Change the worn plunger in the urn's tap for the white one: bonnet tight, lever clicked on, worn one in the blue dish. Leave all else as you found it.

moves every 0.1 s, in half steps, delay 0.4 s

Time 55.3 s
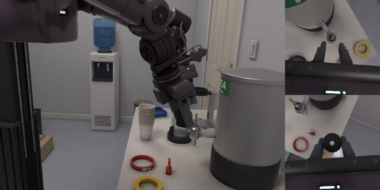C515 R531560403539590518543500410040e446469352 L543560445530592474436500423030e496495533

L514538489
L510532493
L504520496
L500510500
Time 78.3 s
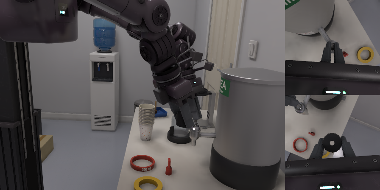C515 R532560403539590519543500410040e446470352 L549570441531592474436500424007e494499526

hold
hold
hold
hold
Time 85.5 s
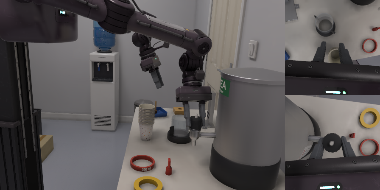C515 R548577441508590458402500482040e480491435 L521559503540591487470500404031e474493583

hold
R494494497501488499500
R496496496500470500500
R494498494500460500500
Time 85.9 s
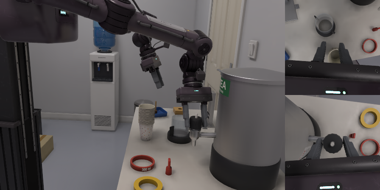C515 R548578440508590458402500481050e480491435 L521559503540591487470500404031e473493583

R496498498500458500500
R499498499500444500500
R499498501500426500500e494496406
R499498501501414499500
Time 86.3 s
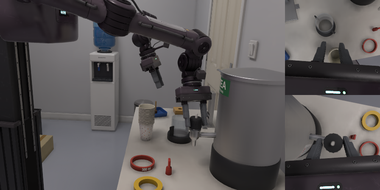C515 R548577440512590459404500471050e481493428 L521559503540591487470500404031e473493583

R500496503501402499500
R498496504500392500500
R498496504501388501500
R498496507503388500500
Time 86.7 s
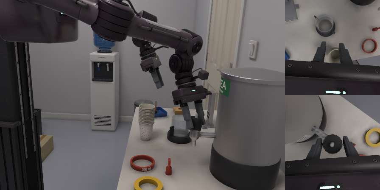C515 R549577440526590466421500439050e480495409 L521559503540591487470500404031e473493583

R500496508501390499500
R500496506501390499500
R498496504503388500500
R496496504501392499500
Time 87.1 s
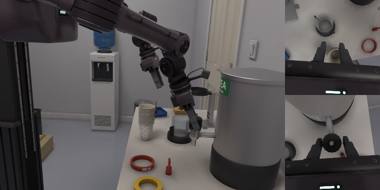C515 R548577441542591498497499400050e475489386 L521559503540591487470500404031e473493583

R496494504501404499500
R494494503500426500460
R496494501500460500460
R494498500500488500460
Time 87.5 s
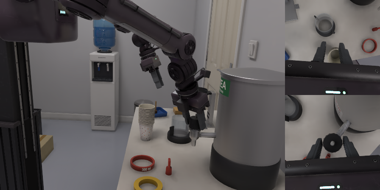C515 R548577442528591531574500432050e473482380 L521559503540591488470500404031e473493583

L496498498
R496498498500500500460
R496498498500500500490
R496498498500512500490
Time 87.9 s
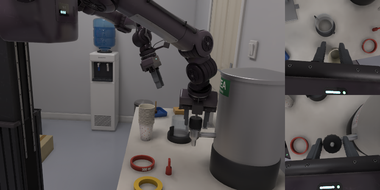C515 R548576443508591542598500481050e478478387 L521559503540591487470500404031e473493583

R499500499500542500490
R500500497500572500500
R500500497500594500500e478522468
R500500494500608500500
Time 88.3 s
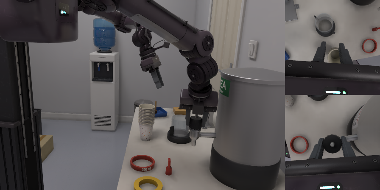C515 R548576443508591542598500482040e478478388 L521559503540591487470500404031e473493583

R500500494500612500500
R497500494500612500500
R497500494500610500500
R496500493500610500500
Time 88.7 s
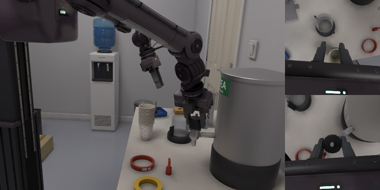C515 R548576443524591535583500445040e474482380 L521559503540591487470500404031e473493583

R494500494500612500500
R494500494500608500500
R493500496500598500500e524512615
R493500496500588500500e521494618
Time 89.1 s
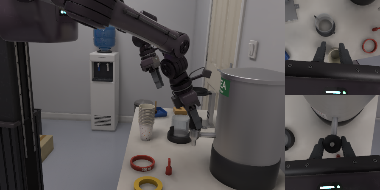C515 R549576442543590501503500400040e475488385 L521559503540591488471500404031e473493583

R493500498500574500500
R493500498500558500500
R494500500500548500500
R494500500500542500500
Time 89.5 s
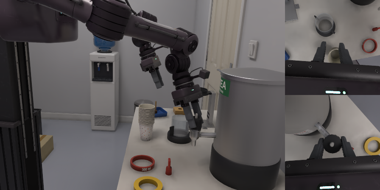C515 R549576440533590472436500423040e480494407 L521559503540591487470500404031e473493583

R494500500500526500500e493488565
hold
hold
hold
